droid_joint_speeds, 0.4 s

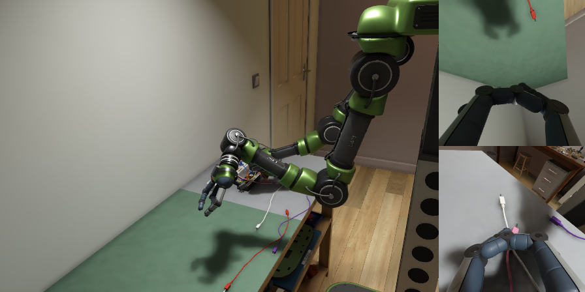R joints -24 27 46 -44 -97 -140, 462 -163 818, -65 -49 -58, -73 61 31, 0, tips 0 -9 147, 12 -22 97, -12 11 144. L joints 15 8 113 -66 -106 -73, 480 495 1039, 28 57 -77, -75 63 19, 0, tips 0 18 145, 12 21 97, -12 -20 147. Torso joints 685. Base. Camera -52 1223 1624, 50 -78 -39, -85 -52 -7

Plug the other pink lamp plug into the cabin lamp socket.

[0.00, -0.07, 0.25, -0.02, -0.12, -0.12, 1.00, 0.000, 0.000, 0.000, 0.000, 0.000, 0.000, 0.000, 0.000, 0.000, 0.00, 0.00, 0.01, 0.00, 0.00, 0.00, 1.00, 0.000, 0.000, 0.000, 0.000, 0.000, 0.000, 0.000, 0.000, 0.000, 0.000, 0.000, 0.000, 0.000]
